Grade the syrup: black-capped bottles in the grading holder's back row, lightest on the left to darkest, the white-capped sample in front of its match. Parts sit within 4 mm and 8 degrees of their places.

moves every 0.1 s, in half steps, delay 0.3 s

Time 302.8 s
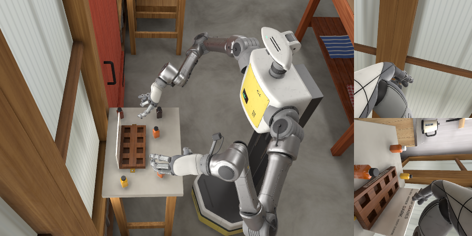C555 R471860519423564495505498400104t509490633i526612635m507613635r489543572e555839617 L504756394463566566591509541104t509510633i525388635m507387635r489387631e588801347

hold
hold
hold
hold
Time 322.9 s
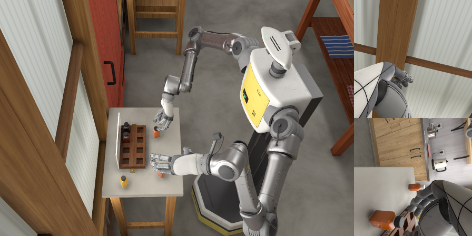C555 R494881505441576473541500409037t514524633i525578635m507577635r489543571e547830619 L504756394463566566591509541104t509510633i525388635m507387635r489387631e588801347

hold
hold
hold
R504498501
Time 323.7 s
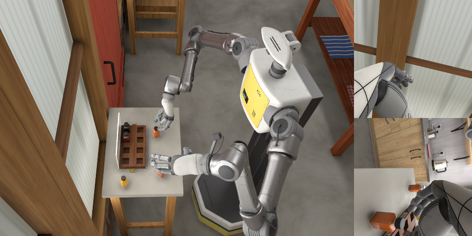C555 R494881505441576473541500409037t514524633i525578635m507577635r489543571e547830619 L504756394463566566591509541104t509510633i525388635m507387635r489387631e588801347

R491540495t499494500i500506500m500506500
R489552495499498502500
R491556495
R496548499
R500534500
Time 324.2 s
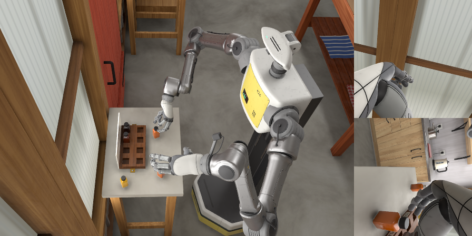C555 R493884504441576473541500409042t514522633i525580635m507580635r489543571e547832618 L504756394463566566591509541104t509510633i525388635m507387635r489387631e588801347

R502518501
hold
hold
hold
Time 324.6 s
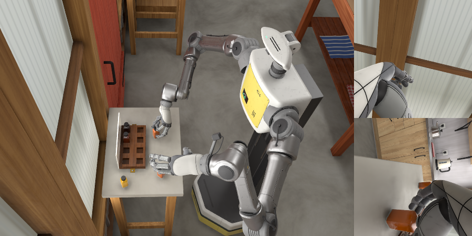C555 R491896503440575472542500409049t513518633i525584635m507583635r489543571e548836615 L504756394463566566591509541104t509510633i525388635m507387635r489387631e588801347

Rt500503500i500497500m500497500
Rt501507501i500494500m500493500
Rt501510501i500491500m500490500
Rt502510500i500490500m500490500
Rt501506500i500490500m500495500
Rt500498500i500496500m501500500
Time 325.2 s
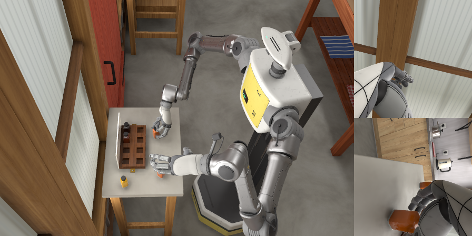C555 R491896503440575472542500409046t514520634i525582635m507582635r489543571e548836614 L504756394463566566591509541104t509510633i525388635m507387635r489387631e588801347

Rt500506499i500499500m500497499
Rt502520495i499495498m499492497r500500497
Rt503530490i498489496m499487495
Rt503531489i498486495m499485494r500500497
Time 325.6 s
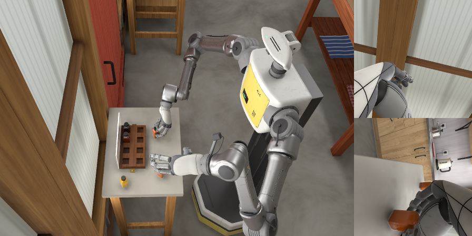C555 R491896503440575472542500409030t515526635i526571636m507573635r489543571e548836614 L504756394463566566591509541104t509510633i525388635m507387635r489387631e588801347

R500488500t503530489i498484495m500484494r500500497
R497470497t503529489r500500497
R481454485500504500500t503530489r500500497
R459446466500512500500t503529489r500501497
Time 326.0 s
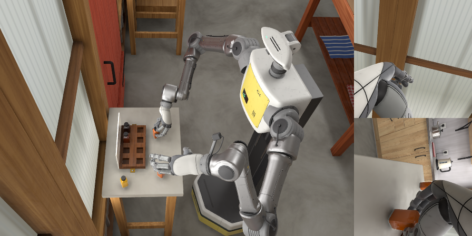C555 R491896503440575472542500409026t515530634i525572635m507572635r489543568e548836614 L504756394463566566591509541104t509510633i525388635m507387635r489387631e588801347

R441452451500520500500t503529489r500501497
R429468441500528500500t503529489r500501497
R424482438499532502500t503529490
R422490436499534502500t502529490r500501498
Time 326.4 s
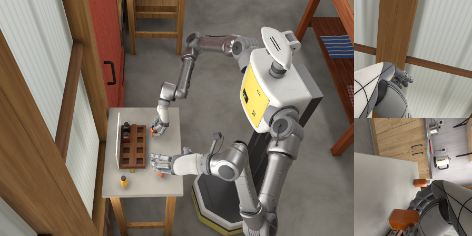C555 R486888500439576475538500408026t515530634i526572635m508572635r489544564e544836612 L504756394463566566591509541104t509510633i525388635m507387635r489387631e588801347

R424496438499532502500t502529490
R424502442499526502500t502529490i498485496r500502499
R432506453499518502500t502529490
R446512469499510502500t502528490i498486496
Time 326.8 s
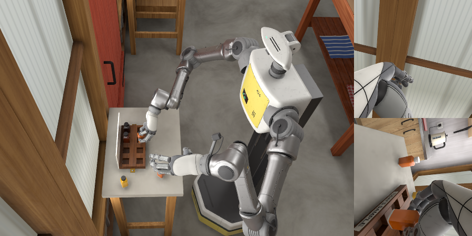C555 R469884487436576489517500401026t515530634i526572635m508572635r489545561e538847592 L504756394463566566591509541104t509510633i525388635m507387635r489387631e588801347

R467512485t502528490
R488506497t502527491m498485494
Rt502527491
Rt502527491
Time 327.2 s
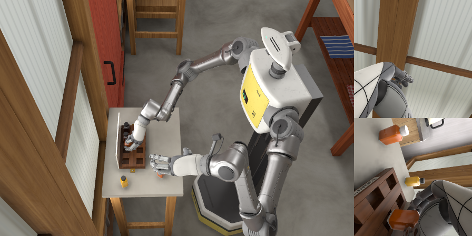C555 R454886476435576498503500400026t515530634i526572635m508572635r489547560e532851575 L504756394463566566591509541104t509510633i525388635m507387635r489387631e588801347

Rt502527491
R501502502t502527491
R501506502500498500500t502527491
R501508504500496500500t502527491
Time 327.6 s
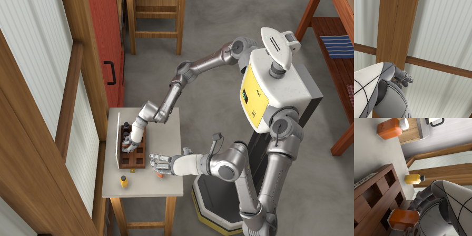C555 R452886476434575498502500400026t515530634i525572635m506571635r489547560e532851573 L504756394463566566591509541104t509510633i525388635m507387635r489387631e588801347

R500508506t502527491
R501508504t502527491
R501508502t501527491
R501508502500498500500t501527491
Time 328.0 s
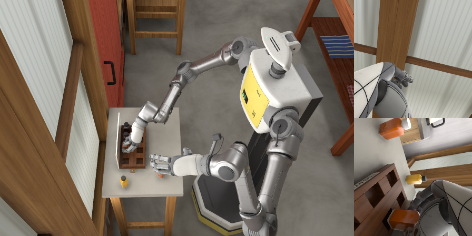C555 R452888476434575497504500400026t515530634i525572635m506571635r489547560e532851574 L504756394463566566591509541104t509510633i525388635m507387635r489387631e588801347

R503510503t501527491
R501510502t501527491
R501510502t501527491
R503508503t501527491
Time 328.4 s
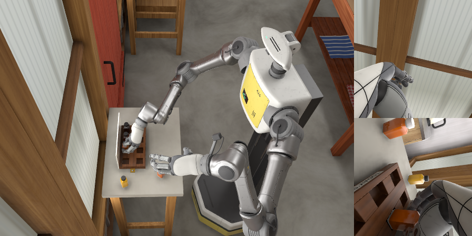C555 R452890476434575497505500400026t515530634i525572635m506571635r489547560e532851574 L504756394463566566591509541104t509510633i525388635m507387635r489387631e588801347

R504508501t501527491
R502508501t501527491
R501508502t501527491
Rt501527491
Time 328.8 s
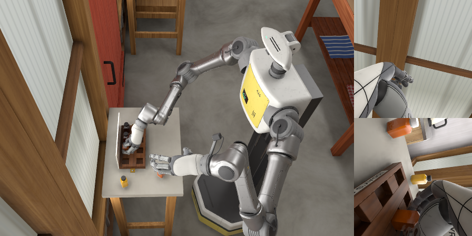C555 R452893476434575497505500400026t515530634i525572635m506571635r489547560e533852573 L504756394463566566591509541104t509510633i525388635m507387635r489387631e588801347

Rt500527491
Rt500527491
Rt500527491
Rt500519494i499490497m500490496
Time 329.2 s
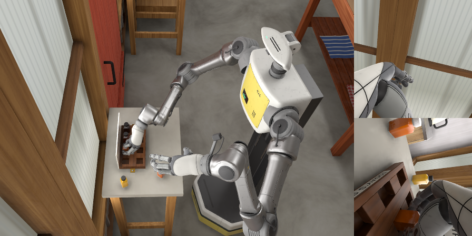C555 R452894476434575497505500400026t515530634i525572635m506571635r489547560e533853573 L504756394463566566591509541104t509510633i525388635m507387635r489387631e588801347

Rt500506499i500497499m500497499
R501500504t500499500i500501500m500501500
hold
Ri500501500m500501500
Rt500499500i500501500
R505494505t500497500i500503500m500503500
R514472504t499495500i500505500m500505500r500498504e503502503
R523450498t499497500i500504500r500499505e501498504
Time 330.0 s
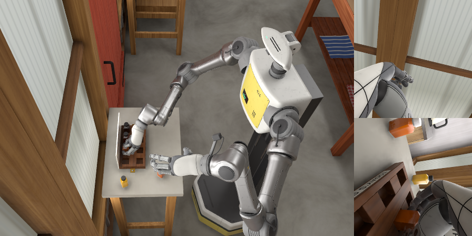C555 R452894476434575497505500400030t515527634i525574635m506573635r489547560e533853573 L504756394463566566591509541104t509510633i525388635m507387635r489387631e588801347

R533438478499496502500i500501500m500501500r500499506
R534440457499492502500r500499506
R519462429499484502500m501499500r500499505
R500484409499476504500r500499504
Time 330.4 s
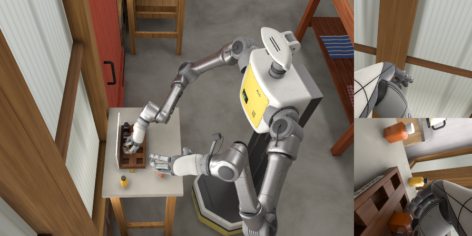C555 R455888475434575496505500400039t514523634i525579635m506578635r489545564e534853574 L504756394463566566591509541104t509510633i525388635m507387635r489387631e588801347

R489492402498472506500r500499502
R489496402498472506500
R493498405497472505500
R495498412497476505500
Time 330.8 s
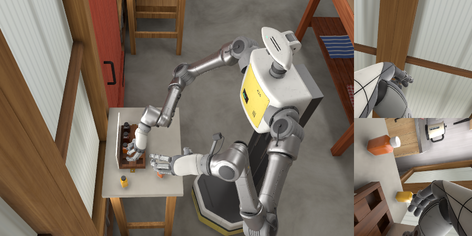C555 R458881458433573487519500402038t514523634i525578635m507577635r489544571e528849567 L504756394463566566591509541104t509510633i525388635m507387635r489387631e588801347

R496498429497484503500
R498500448499490502500
R501500473
hold
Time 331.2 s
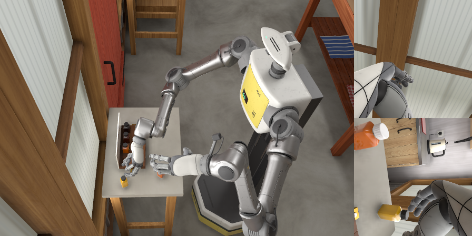C555 R456881439434571475536500407038t514523634i525578635m507577635r489543571e519841552 L504756394463566566591509541104t509510633i525388635m507387635r489387631e588801347

hold
hold
R501498502
Rm500501500
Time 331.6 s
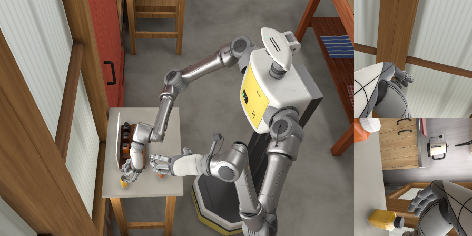C555 R455881431435570472540500408038t514523634i525578635m507577635r489543571e517838546 L504756394463566566591509541104t509510633i525388635m507387635r489387631e588801347

R498510499t499497500i500504500m500504500
R494530498498498501500t499495500i500506500m500506500
R492546498498496501500
R492554500
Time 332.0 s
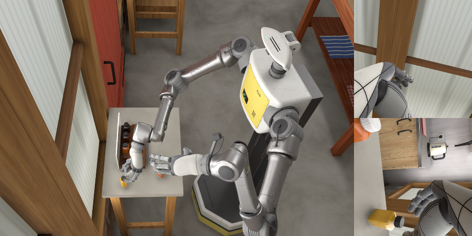C555 R455881431435570472540500408038t514523634i525578635m507578635r489543571e517838545 L504756394463566566591509541104t509510633i525388635m507387635r489387631e588801347

R494550500500498500500
R500540500
R501522502
hold
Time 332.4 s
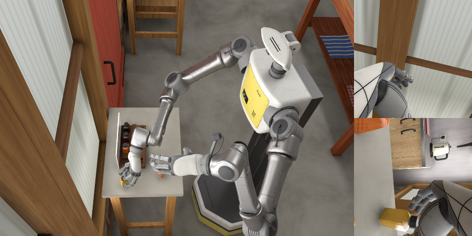C555 R453890430435570470541500409048t513519634i525584635m507583635r489543571e517839542 L504756394463566566591509541104t509510633i525388635m507387635r489387631e588801347

hold
hold
Rt500502500m500499500
Rt501505500i500496500m500496500
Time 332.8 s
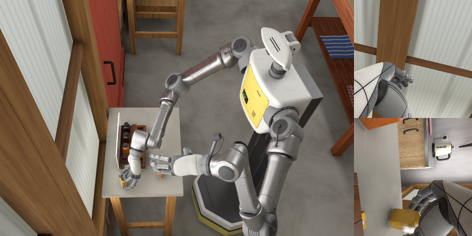C555 R453897430435570470542500409049t513519634i525584635m507583635r489543571e518840540 L504756394463566566591509541104t509510633i525388635m507387635r489387631e588801347

Rt501509500i500493500m500492500
Rt502510500i500490500m500490500
Rt502510500i500489500m500490500
Rt500498500i500495500m500495500
Rt500500499i500499500m500498500
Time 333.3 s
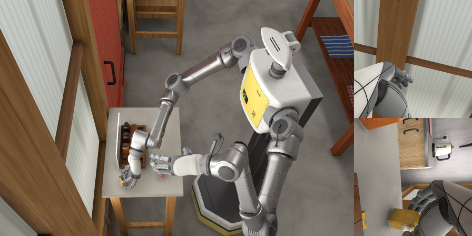C555 R452897430435570470542500409040t514524634i525580635m507579636r489543571e518840540 L504756394463566566591509541104t509510633i525388635m507387635r489387631e588801347

R501498502t501514496i499495498m499494497r500500499
Rt503527492i499489496m499490495r500500497
Rt503532489i498485495m499486494r500500497
Rt503530489r500500497
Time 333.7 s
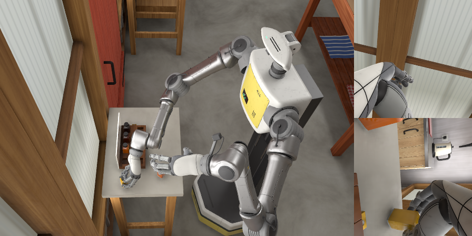C555 R452897430435570470542500409029t515526634i525572636m507572636r489543571e518840540 L504756394463566566591509541104t509510633i525388635m507387635r489387631e588801347

R505484505t503530490r500500497
R503464511t503529490r500500497
R507452529500508500500t503529489r500500497
R509448550498520499500t503529489r500501497
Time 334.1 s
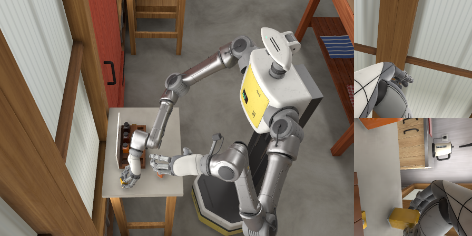C555 R452896430435570470542500409026t515530634i525572635m507572635r489543567e518840540 L504756394463566566591509541104t509510633i525388635m507387635r489387631e588801347

R510458565498530499500t503529489r500501497
R508472569500536500500t502529489
R508486570499538502500t502529489r500501498e560562516
R505492574499538502500t502529489e562558515
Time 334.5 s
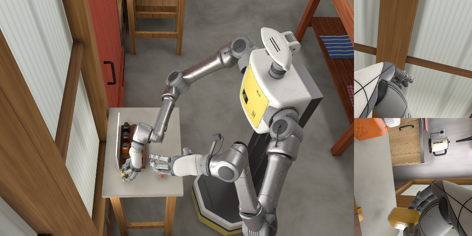C555 R453887438433570476533499406026t515530634i525572635m507572635r489544563e520842548 L504756394463566566591509541104t509510633i525388635m507387635r489387631e588801347

R498504568499530502500t502529490r500501499
R488516553t502529490r500502499
R487518534500506500500t502529489
R493506517t502529489
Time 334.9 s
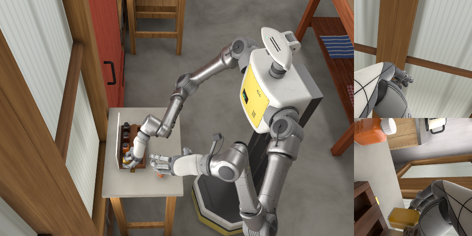C555 R454884454429570494507499400026t515530634i525572635m507572635r489545561e532855554 L504756394463566566591509541104t509510633i525388635m507387635r489387631e588801347

Rt502529489
R504498501t502529489
Rt502529489
R503500503502498501500t502529490
